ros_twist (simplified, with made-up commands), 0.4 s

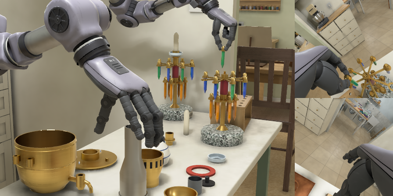R 600 -440 271, 0 0 -100, 100 0 0, 96, tips 15 -12 123, 26 105 124, 5 106 125, -16 106 122, -40 102 103. L 479 442 332, 0 0 -100, -100 -3 0, 0, tips 14 -35 123, 21 -56 125, 5 -45 63, -12 -42 56, -28 -40 51. Base. Camera 989 -1107 506, -45 86 -22, 88 47 1

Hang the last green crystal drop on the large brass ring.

right_twist: {linear: {x: 0.000, y: 0.000, z: 0.000}, angular: {x: 0.00, y: 0.00, z: 0.00}}
right_gripper: {position: 0.096}
right_thumb: {thumb_x: 0.000, thumb_y: 0.000, thumb_z: 0.000}
right_index: {index_x: 0.000, index_y: 0.000, index_z: 0.000}
right_middle: {middle_x: 0.000, middle_y: 0.000, middle_z: 0.000}
right_ring: {ring_x: 0.000, ring_y: 0.000, ring_z: 0.000}
right_little: {little_x: 0.000, little_y: 0.000, little_z: 0.000}
left_twist: {linear: {x: -0.075, y: -0.169, z: -0.021}, angular: {x: 0.00, y: 0.00, z: 0.00}}
left_gripper: {position: 0.000}
left_thumb: {thumb_x: 0.000, thumb_y: 0.000, thumb_z: 0.000}
left_index: {index_x: 0.000, index_y: 0.000, index_z: 0.000}
left_middle: {middle_x: 0.000, middle_y: 0.000, middle_z: 0.000}
left_ring: {ring_x: 0.000, ring_y: 0.000, ring_z: 0.000}
left_little: {little_x: 0.000, little_y: 0.000, little_z: 0.000}
cmd_vel: {linear: {x: 0.000, y: 0.000}, angular: {z: 0.000}}
